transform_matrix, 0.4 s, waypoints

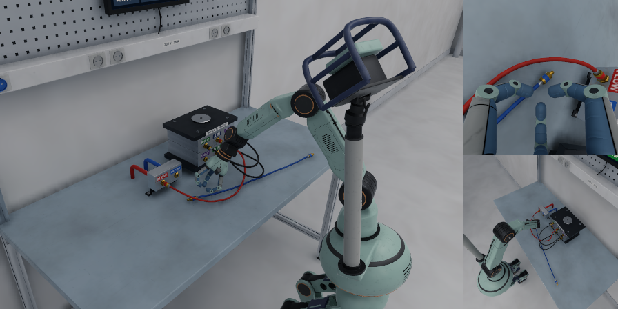R 530 180 55, 28 50 -82, 96 -8 28, 26, tips 0 -21 133, 18 11 133, -18 11 133. Base. Camera -280 1257 1009, 46 -73 -51, -83 -55 4
matrix: -0.072 0.958 0.278 0.530 0.865 -0.079 0.495 0.180 0.496 0.277 -0.823 0.055; gripper: 0.026; thumb: 0.000 -0.021 0.133; index: 0.018 0.011 0.133; middle: -0.018 0.011 0.133
base: 0.000 0.000 0.000

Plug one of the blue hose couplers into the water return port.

matrix: -0.052 0.954 0.294 0.550 0.863 -0.105 0.494 0.202 0.502 0.279 -0.819 0.014; thumb: 0.000 -0.022 0.133; index: 0.018 0.010 0.133; middle: -0.019 0.011 0.133
